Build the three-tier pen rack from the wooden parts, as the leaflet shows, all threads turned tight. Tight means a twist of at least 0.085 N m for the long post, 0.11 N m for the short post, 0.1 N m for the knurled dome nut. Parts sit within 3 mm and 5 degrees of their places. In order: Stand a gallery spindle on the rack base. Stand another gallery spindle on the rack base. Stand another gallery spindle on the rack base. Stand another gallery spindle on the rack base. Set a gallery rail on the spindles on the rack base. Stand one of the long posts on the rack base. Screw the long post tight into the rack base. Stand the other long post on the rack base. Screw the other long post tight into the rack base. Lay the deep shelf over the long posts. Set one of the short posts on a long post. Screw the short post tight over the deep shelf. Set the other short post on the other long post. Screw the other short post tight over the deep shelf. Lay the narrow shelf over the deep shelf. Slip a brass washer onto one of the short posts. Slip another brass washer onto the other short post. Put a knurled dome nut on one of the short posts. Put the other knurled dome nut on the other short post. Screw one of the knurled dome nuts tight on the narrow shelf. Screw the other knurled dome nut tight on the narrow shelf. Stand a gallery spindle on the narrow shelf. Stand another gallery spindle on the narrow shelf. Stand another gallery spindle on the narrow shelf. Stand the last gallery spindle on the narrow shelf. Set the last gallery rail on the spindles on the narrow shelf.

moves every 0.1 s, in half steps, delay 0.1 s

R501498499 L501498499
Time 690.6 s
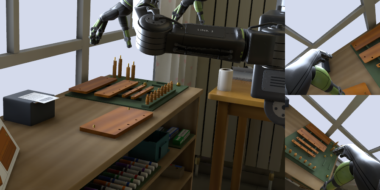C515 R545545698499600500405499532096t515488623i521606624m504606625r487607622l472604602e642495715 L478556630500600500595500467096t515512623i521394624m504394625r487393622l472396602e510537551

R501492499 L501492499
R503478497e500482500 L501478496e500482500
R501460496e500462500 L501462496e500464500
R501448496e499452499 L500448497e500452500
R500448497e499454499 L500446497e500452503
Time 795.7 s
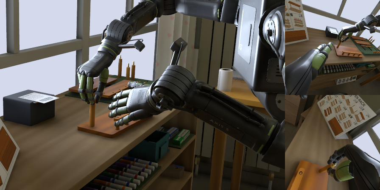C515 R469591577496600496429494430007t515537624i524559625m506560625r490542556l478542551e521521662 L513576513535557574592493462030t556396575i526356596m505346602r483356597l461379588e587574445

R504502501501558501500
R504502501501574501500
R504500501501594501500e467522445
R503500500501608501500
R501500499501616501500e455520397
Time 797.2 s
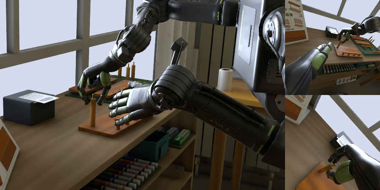C515 R470591577494600500401494490025t515527624i524567625m506567625r490541561l478540554e515526652 L514576513535557574592493462030t556396575i526356596m505346602r483356597l461379588e587574445

R499496504499402499500r500500502l500500503
R499498504497422500500r500500502l500500502e520470531
R499496501497440500500r500500502l500500502
R499496501497448500500r500500502l501499502
R499498504499450499500r500500502
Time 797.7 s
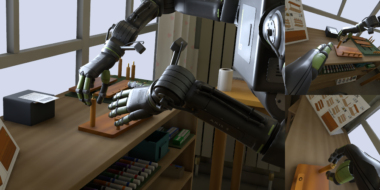C515 R469591577496600496430495429025t515527624i524567625m506567625r490541564l478539559e521519661 L513576513535557574592493462030t556396575i526356596m505346602r483356597l461379588e587574445

R499496504500450500500
R499496501499450501500e499530501
R500498500499450501500e500562506
R501500501500450500500e499574499 Le500496497
R503498503500448500500e494574486
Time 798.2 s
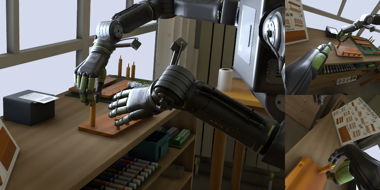C515 R469591577498600495472495404025t515527624i524567625m506567625r490541565l479539559e521529661 L513576513535557574592493462030t556396575i526356596m505346602r483356597l461379588e586574445

R500496503500432500500e487576465
R500500503499412499500
R500500500499400499500
R499496499500392500500
R500496497500404500500t500504500i500495500m500495500
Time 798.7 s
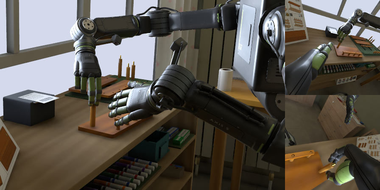C515 R468591577503600495545494411025t515527624i524567625m506567625r490541565l479539559e513541642 L513576513535557574592493462030t556396575i526356596m505346602r483356597l461379588e587573445

R501494499500444500500
Rt500504500i500495500m500495500
Rt500504500i500495500m500495500
Ri500495500m500495500
Rt500503500i500495500m500495500
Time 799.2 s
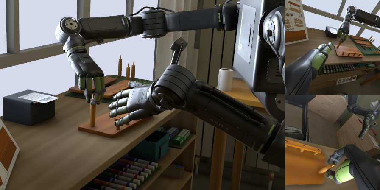C515 R468591577504600495566494425012t515533624i524560626m506560626r490541565l479539559e510540633 L514576513535557574592493462030t556396575i526356596m505346602r483356597l461379588e587573445

Rt500504500i499500499m500499499
Rt500504500
Rt500502499i499496499m500497499
Rt501505498i499492499m500494498r500500499l500500498
Rt501509497i499490498m500492498r500500497
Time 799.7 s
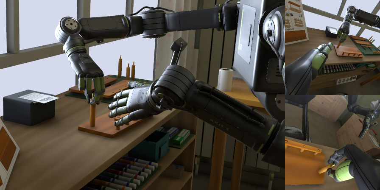C515 R468591577504600495566494425009t515534624i524559626m506558625r490541565l479539559e510540633 L513576513535557574592493462030t556396575i526356596m505346602r483356597l461379588e587573445

Rt501510497l501500497
Ri499494498m499495498r500500497
Rt501511497r500500497l501501497
hold
Rm500496498r500500497l500500498
Rr500500497l500500498
hold
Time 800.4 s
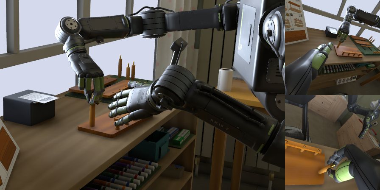C515 R468591577504600496566494425007t515535624i524557626m506557625r491540559l479539554e510540633 L513576513535557574592493462030t556396575i526356596m505346602r483356597l461379588e587573445

hold
R503498503i498494498r499501498l500501498
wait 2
R503500506501546501500
R503500506501594501500r500502499l500501500e536504617
R506500508499610501500
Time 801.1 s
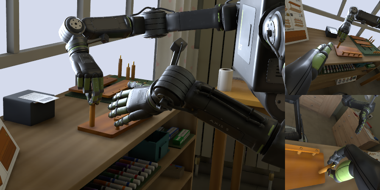C515 R468591577502600496538495407007t514535624i524558626m506557625r490542556l478541551e514540645 L513576513535557574592493462030t556396575i526356596m505346602r483356597l461379588e587573445

R504500507499608501500e545480600
R504500504499594501500e530452569
R504500504499572501500e516432541
R504500504499558501500e507432521
R504500504500554500500
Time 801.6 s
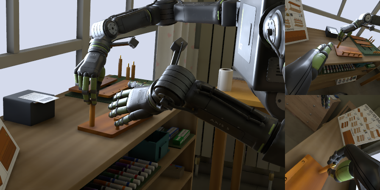C515 R469591578497600495463494407007t513535624i524558626m506558626r490543556l478542551e521528662 L513576513535557574592493462030t556396575i526356596m505346602r483356597l461379588e587573445

R504500504500554500500e501448501
R504500504500554500500
R506502503501554501500
R504502501501554501500
R504500501501554501500
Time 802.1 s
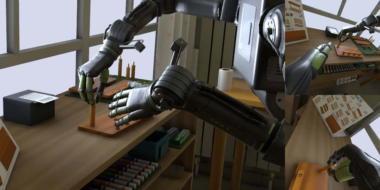C515 R469591578496600496423494436007t513536624i524558626m506558626r490543556l478542551e521521662 L513576513535557574592493462030t556396575i526356596m505346602r483356597l461379588e587573445

R504500501501568501500e484516476
R504500501501588501500t504509497m500494497
R503500500501604501500e461520431
R503500500501614501500
R501500499501620501500e458520391
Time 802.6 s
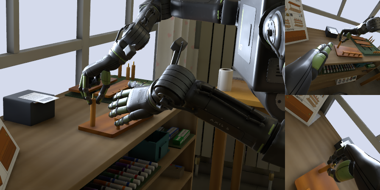C515 R469591577494600500401494512007t514535624i524558626m506557625r490543556l478542551e514527648 L514576513535557574592493462030t556396575i526356596m505346602r483356597l461379588e587573445

R503498497501620501500
R503498497503602503500t502506498i499496498m500497499
R504498499503556500500t500501500i500499500m500499500
R503498500501500499500t500498500i500502500m500502500e499496493
R501498504500440500500t500496500i500504500m500504500e508474547
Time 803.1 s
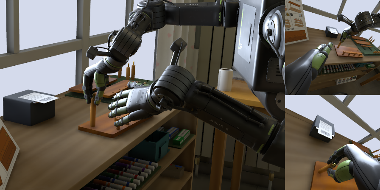C515 R469591577496600504428494569009t514534624i524559626m506559626r490543556l478542551e509531631 L513576513535557574592493462030t556396575i526356596m505346602r483356597l461379588e587573445

R501498504500398500500t501492500i500509500m500508500r500499501l500499501
R501498504501382499500t501492501i500508500m500508500r500499502l500498504
R499496504500382500500t501496501i500505500m500505500r500498506l500499503e541480604
R499498504499388499500r500499504l501499506
R499498504499396499500i499499500r500497504e537476568
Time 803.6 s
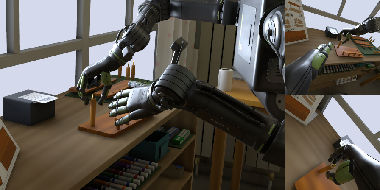C515 R469591577495600500403495477025t515527625i524567626m506567625r490541561l478540555e517525655 L513576513535557574592493462030t556396575i526356596m505346602r483356597l461379588e587573445

R500498503497416500500r500498503l501499504e526470542
R500494503497438500500r500499503l500500502
R499496504497448500500e507470507
R499498504499450499500l500500501
R497496503500452500500r500501501
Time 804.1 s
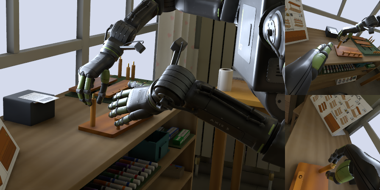C515 R469591578497600496434495425024t515527625i523566626m506567625r490539564l478539559e521517660 L513576513535557574592493462030t556396575i526356596m505346602r483356597l461379588e587573445

R499496501499452501500r500501501e499522501
R500498500499450501500r500501501e502558510
R501500501500450500500r500500501e500576506 Le501498499
R501498501500450500500r500500501e499570496
R501498501499442499500e493574479
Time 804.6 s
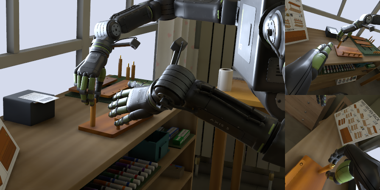C515 R468591578498600495478494403024t515527625i523566626m506567625r490540566l478539560e521530661 L513576513535557574592493462030t556396575i526356596m505346602r483356597l461379588e587573444

R499498501500424500500e480570452
R500500503500406500500
R500498500500394500500
R499496499500392500500t500505500i500495500m500496500
R501496499500424500500t500506500i500494500m500495500
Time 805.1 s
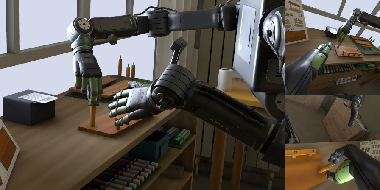C515 R468591577504600494560493420020t515529625i523564626m506565625r490540566l478539560e512540639 L513576513535557574592493462030t556396575i526356596m505346602r483356597l461379588e587573444

R503494500501468499500t500506500i500493500m500495500
R501496504503492500500t500506500i500493500m500495500
Rt500506500m500495500
Rt500504500i500499499m500495500
Rt501500500m500495500
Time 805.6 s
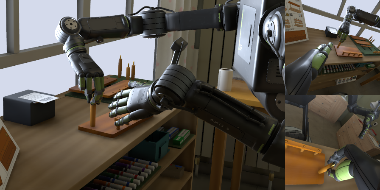C515 R468591578504600495566494425009t514535625i524560627m506559626r490540566l478539560e510539633 L514576513535557574592493462030t556396575i526356596m505346602r483356597l461379588e587573444

Rt501505498i499493498m500499499
Rt501509497i499490498m500498498r500500499l500500499
Rt501512497m500498498r500500497l501500497
Rt501511497
Rr500500497
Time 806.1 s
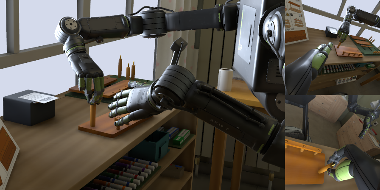C515 R468591577504600496566494425007t514536625i525559627m506557625r490540563l479539557e510539633 L513576513535557574592493462030t556396575i526356596m505346602r483356597l461379588e587573444

Ri498491497m500497499r500500497l501500497
hold
Rt501511497r500500497
R503498503499504501500i497491497r500500497l500500498
R501500504501538501500t502512496l500500498
R503500506501582501500r500501498l500501498e533506603
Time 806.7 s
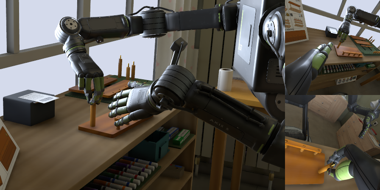C515 R468591577504600496562494422007t514536625i525559627m506557625r491540559l479539554e511540638 L513576513535557574592493462030t556396575i526356596m505346602r483356597l461379588e587573444

R504500507499606501500t502513496i498490497
R504500507499608501500i498489496m500496498r499501499l500501499e548482608
R506500506499596501500t503513496r499501499l500501499e535452579
R506500503499576501500e520432548
R504500504499560501500t505513496m499495498r500501499l500501499e512430525 Le500496500
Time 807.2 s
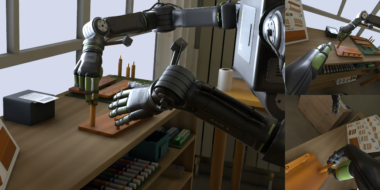C515 R468591578499600495480495402006t513537625i526558626m507558625r490541557l479541552e521531661 L514576513535557574592493462030t556396575i526356596m505346602r483356597l461379588e587573445

R504500504500554500500
R504500504500552500500t505512496i497491497r500501499e503444503
R506500503500552500500t505513496i496490497r500502499
R506500503500552500500
R506500503500552500500t505512496
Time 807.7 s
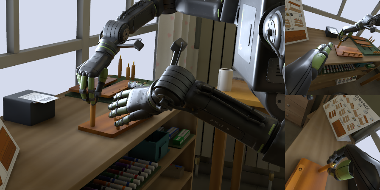C515 R469591578496600496436494423005t513538624i525559627m506557625r490543556l478542551e522519662 L513576513535557574592493462030t556396575i526356596m505346602r483356597l461379588e587573444

R506500503500552500500
R504502501501556501500
R506500500501576501500e478522468
R506500500500596500500
R506500497500610500500e457520418
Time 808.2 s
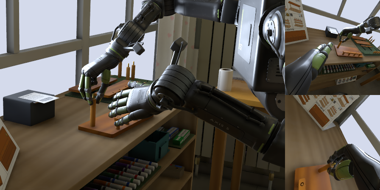C515 R470591578494600498404494472005t514538624i525560627m505557625r490543556l478542551e517524656 L513576513535557574592493462030t556396575i526356596m505346602r483356597l461379588e587573444

R506500497501616501500
R504500496503620500500e459526384
R504500496503618500500t503510497i498489497m501498499
R506498497503582500500t501504499i499496499m500499500
R506498500501532499500t500499500i500501500m500501500
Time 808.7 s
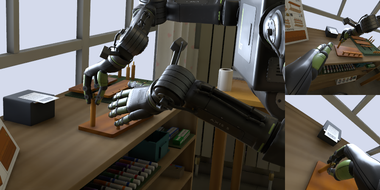C515 R470591577494600504427493567006t514537625i525559627m506557625r490543556l478542551e509531631 L513576513535557574592493462030t556396575i526356596m505346602r483356597l461379588e587573445

R503500503500468497500t500497500i499503500m499503500e503484523
R501500504500414497500t500495500i500505500m500505500
R500498506500388497500t501490500i499511499m500511500r500498504l500500502
R500498506500382497500i499507499m501511500r500499503l500499503e538476607
R500498503499384499500t501495500i499502499m501505500r500498507l501497504
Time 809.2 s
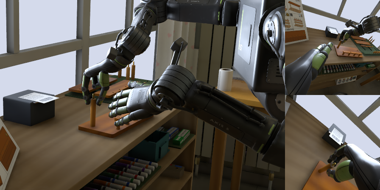C515 R470591578494600501402494518021t515530625i524568627m505565625r490542558l478542552e514525649 L514576513535557574592493462030t556396575i526356596m505346602r483356597l461379588e587573444

R500496503499388499500i500498499m501500500r500500504l501498505e542476580
R499498504499404501500r500500504l500500503
R497496503497430500500r500500502l500500503e519466527
R500498503499446499500i500499500r500500502
R499496501499452499500l501499502
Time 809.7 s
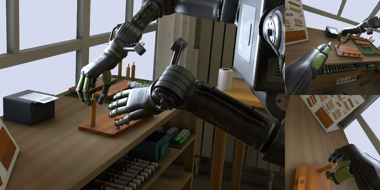C515 R470592578496600497421495438025t515527625i524567625m506567625r490541564l478539558e521518660 L513576513535557574592493462030t556396575i526356596m505346602r483356597l461379588e587573444

R497496503497454500500r500500502
R497496503499454501500r500499501l500500501
R499498504500452500500
R501498501500452500500r500499501e500560508
R503498500499452499500e500576506 Le501500501
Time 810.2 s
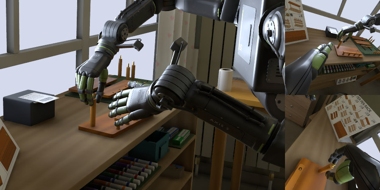C515 R469591578497600495455495411025t515527625i524566626m506567625r490540566l479539559e521522661 L513576513535557574592493462030t556396575i526356596m505346602r483356597l461379588e587573444

R501498501499452499500e499570496
R500498500500440500500e490576473
R499498501500418500500
R499500501500400500500
R500500500500390500500
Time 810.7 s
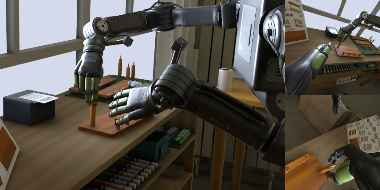C515 R468591578501600495513494401025t515527625i524566626m507567625r490540566l479539559e516539651 L513576513535557574592493462030t556396575i526356596m505346602r483356597l461379588e587573445

R501496499499396499500t500506500i500494500m500496501
R501494499499436499500
Rt500506500i500494500m500495500
Rt500505500i500494500m500494500
R501498504501500501500t500505500i500494500m500494500
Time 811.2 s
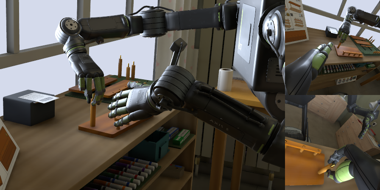C515 R468591578505600495565493425014t515532625i524560626m507562626r490540566l479539559e511539634 L513576513535557574592493462030t556396575i526356596m505346602r483356597l461379588e587573445

Rt500506500i500497500m500494500
Rt500503499i499497499m500498499
Rt501507497i499495498m500497498r500500499l500500499
Rt501511496i498493497m499496497r500500497l501500497
Rt501513496i498492497m499494497
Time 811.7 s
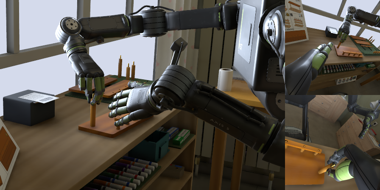C515 R468591578504600495565494425008t515535624i524558626m507558625r490540565l479539558e510539634 L513576513535557574592493462030t556396575i526356596m505346602r483356597l461379588e587573445

Rr500500497
Rm500495498r500500497l501500497
hold
Rm500496498r500500497
Rr500500497l500500498
hold
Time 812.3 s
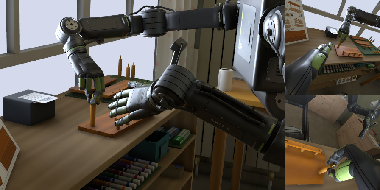C515 R468591578504600495565494425007t515535624i524558626m506558625r491540560l480539554e510539634 L513576513535557574592493462030t556396575i526356596m505346602r483356597l461379588e587573445

R503498503501516501500r499501497l500501498
R503500503501560501500
R503500506501596501500e542504617
R504500507499608501500r500501499l500501499
R506500506499604501500e543462596
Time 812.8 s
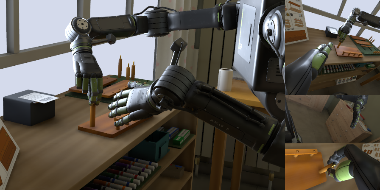C515 R468591578501600495522495403007t514536624i524558626m506559625r490540557l479540552e517539654 L514576513535557574592493462030t556396575i526356596m505346602r483356597l461379588e587573445

R504500504499586501500e527438561
R504500504499564501500t503510497m500494498r500501499l500501499e514430534 Le500500503
R504500504499554501500
R504500504500552500500e504448507
R504500504500550500500r499502499e499438493
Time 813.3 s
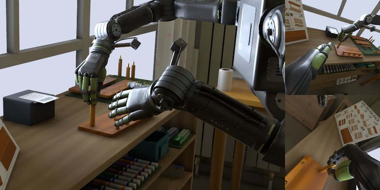C515 R469591578497600494456494410007t514536624i524558626m506559625r490542556l478542551e522523663 L513576513535557575592493462030t556396575i526356596m505346602r483356597l461379588e587573445

R504500504501548501500
R506500503503550500500
R504500501500550500500
R503500503500550500500
R503500503500560500500
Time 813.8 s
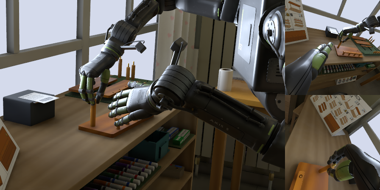C515 R470591578495600496419494442007t514536624i524558626m506559626r489543556l478542550e521519661 L513576513535557574592493462030t556396575i526356596m505346602r483356597l461379588e587574445

R503500500501584501500
R504500499501604501500e461524431
R503500497501614501500
R503498497501618501500e455520389
R503498497501622501500
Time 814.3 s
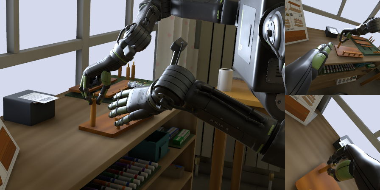C515 R470591578494600501404494529007t514536624i524558626m506559626r489543556l478542550e512525643 L513576513535557574592493462030t556396575i526356596m505346602r483356597l461379588e586574445

R503498497503610500500t502508497i499495498m500496498e474528390
R504498499501566499500t501502500i500499500m500499500
R504498499501512499500t500499500i500502500m500501500
R501498504501452499500t500497500i500504500m500503500
R500498506501406499500t500495500i500506500m500505500e518472585
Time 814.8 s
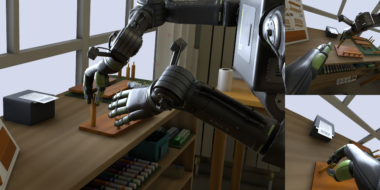C515 R470592577495600504426494567010t514535625i524559626m506560626r489543556l478542550e509528633 L513576513535557574592493462030t556396575i526356596m505346602r483356597l461379588e587573445

R501498507499384499500t501491500i500508500m500509500r500499502l500499501
R500498506499380499500t501493500m500505500r500498506l501498505e541478607
R500498506499384499500t501496500i499503500r500498504l500498504
R500498506500392500500r500498507l501499506e539478572
R499496504499414501500t500501500
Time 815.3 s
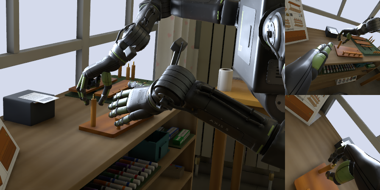C515 R470592578495600499405495470026t515526625i524567626m506567626r490541560l478540555e519522658 L513576513535557574592493462030t556396575i526356596m505346602r483356597l461379588e586574445

R497496503497438500500r500499505l501500504e513462515
R499500504499450499500l500500502
R499494501499454499500
R500496503499456499500
R497496503500454500500e500514503
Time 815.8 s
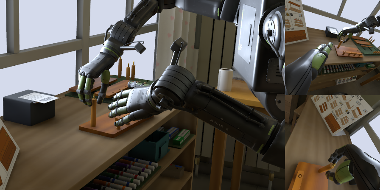C515 R469592578497600496437495422025t515527625i523567626m506567626r490540566l478539559e521514660 L513576513535557574592493462030t556396575i526356596m505346602r483356597l461379588e587574445

R499498501499454501500l501500501e502552513
R501500501500452500500e502574513
R501498504500452500500e500576503
R503498503500452500500e497570492
R500498500500438500500e491572475
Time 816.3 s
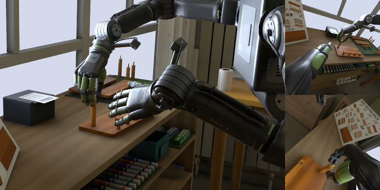C515 R469591578498600495471495404025t515527625i523567626m506567626r490540566l479539560e521531661 L513576513535557574592493462030t556396575i526356596m505346602r483356597l461379588e587573445

R500500500500414500500e475576439
R500500500499398499500
R499494499499390499500
R500496500500400500500t500505500i500494500m500494500
R501494499500440500500
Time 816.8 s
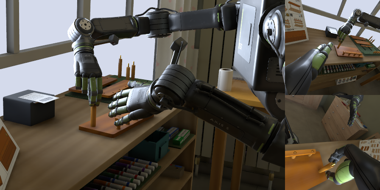C515 R468592578503600494552493415025t515527625i523567626m506567626r490540566l479539560e512541637 L513576513535557574592493462030t556396575i526356596m505346602r483356597l461379588e587573445

Rt500505500i500493500m500494500
Rt500505500i500493500m500494500
Rt500505500i500493500m500494500
Rt500505500i500498499m500494499
Rt500502499i499495498m500498499
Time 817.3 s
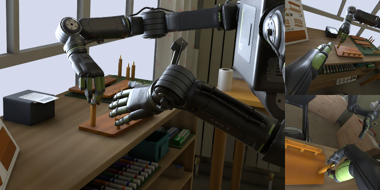C515 R468591578504600495566493425009t515534625i524559627m506558626r490540566l479539560e511540634 L514576513535557574592493462030t556396575i526356596m505346602r483356597l461379588e587573445

Rt501506498i499493498m500497498r500500499l500500499
Rt501510496i498491497m500495497r500500497l500500497
Rt501512496i498491497
Rr500500497
Rr500500497l501501498
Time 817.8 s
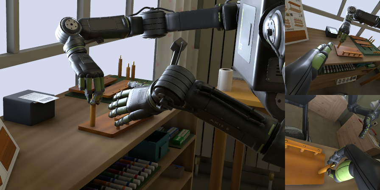C515 R468591578504600495565494425008t515535624i524558626m507557625r490540563l479539557e511540634 L513576513535557574592493462030t556396575i526356596m505346602r483356597l461379588e587573445

Rl501501498
Rr500500497l501501498
Rr500501497l500500498
R503498503500514500500
R503500506501556501500r500501497l500500498e520506573
R503500506501594501500
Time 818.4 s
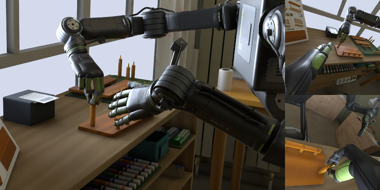C515 R468591578503600496551495414007t514535624i524558626m507557625r490541558l479540553e513540641 L513576513535557574592493462030t556396575i526356596m505346602r483356597l461379588e587573445

R506500506499608501500e548498617
R506500506499606501500t503511497m499495498r500501499l500501498e543468599
R506500503499588501500e530440569
R506500503499568501500e517430539
R504500504500556500500r500501499
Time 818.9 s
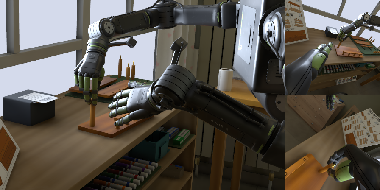C515 R469591579498600495470494405007t513536624i524558626m506557625r490542557l478541551e521530662 L513576513535557574592493462030t556396575i526356596m505346602r483356597l461379588e586574445

R504500504500554500500e503450506
R506500503500554500500e500444497
R506500503500554500500
R506500503501552501500
R504500501501552501500t505511497r499501500
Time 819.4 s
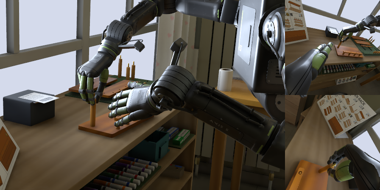C515 R469591579496600496429494430007t513536624i524558626m506557625r490542556l478542551e522520662 L513576513535557574592493462030t556396575i526356596m505346602r483356597l461379588e586574445

R503500500501556501500
R503500500501572501500
R504500499501590501500
R506500497501606501500e458524425
R504500496501616501500
